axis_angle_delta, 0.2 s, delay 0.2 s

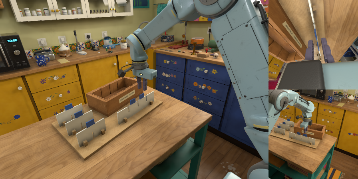R 581 -62 990, 0 0 -100, -99 -16 1, 20. Base. Camera 102 328 1279, 72 -53 -44, -61 -79 -5

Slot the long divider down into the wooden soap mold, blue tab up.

position: -0.5 0.2 -4.0
base: 0.0 0.0 0.0
